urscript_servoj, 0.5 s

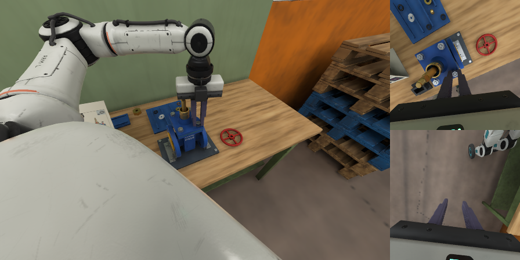R joints -8 125 0 72 126 -92 9, 382 -588 1128, 0 0 -100, 40 92 0, 45. L joints 106 60 -97 117 100 -92 -77, 397 261 989, 0 0 -100, 72 -69 0, 16. Torso joints 363. Base. Head 40 49. Camera 130 50 1330, 50 43 -75, 64 -76 0
servoj([-0.1453, 2.1812, 0.0049, 1.2489, 2.1937, -1.6121, 0.1532]) # right
rq_move(164) # right
servoj([1.8512, 1.0467, -1.6998, 2.0447, 1.7435, -1.6113, -1.3393]) # left
rq_move(223) # left
set_torso([0.363])
set_base([0.000, 0.000, 0.0000])
set_head([0.7004, 0.8500])

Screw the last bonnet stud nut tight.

servoj([-0.1445, 2.1802, 0.0042, 1.2498, 2.1931, -1.6114, 0.1532]) # right
servoj([1.8049, 1.0502, -1.6465, 2.0452, 1.7330, -1.6310, -2.4116]) # left
rq_move(232) # left
set_base([0.000, 0.000, -0.0001])
